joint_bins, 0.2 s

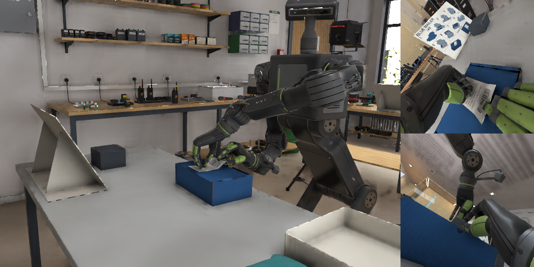R joints -13 -2 -40 95 42 43 -58, 418 24 874, 96 7 -26, 26 1 97, 0, tips 16 43 123, 16 55 125, 7 45 64, -10 42 57, -22 41 52. L joints 86 32 -107 107 42 -44 63, 487 21 869, 7 -7 -100, -81 58 -9, 0, tips 15 -43 123, 21 -53 125, 4 -49 124, -12 -51 121, -28 -53 109. Torso joints 415. Base. Camera 1014 1016 1202, -45 -87 -20, -89 46 1

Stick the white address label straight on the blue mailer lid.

128 128 128 128 128 128 128 0 128 128 128 128 128 128 128 128 128 128 128 128 128 128 128 127 128 128 127 127 129 128 0 131 111 115 127 138 122 128 133 125 128 128 128 128 128 128 128 128 128 128
